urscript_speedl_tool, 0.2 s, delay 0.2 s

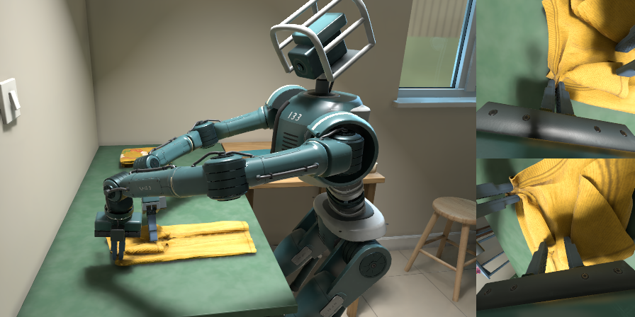R -225 589 997, 16 85 -50, -24 52 82, 31. L -300 588 907, -13 98 12, 98 10 20, 5. Base. Camera 616, 1 33 95, 100 -3 0

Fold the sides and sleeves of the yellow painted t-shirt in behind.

speedl(in_tool([-0.002, -0.017, 0.012, 0.00, 0.00, 0.00]), a=5) # right
rq_move(177) # right
speedl(in_tool([0.000, 0.000, 0.000, 0.00, 0.00, 0.00]), a=5) # left
rq_move(244) # left
set_base([0.000, 0.000, 0.00])
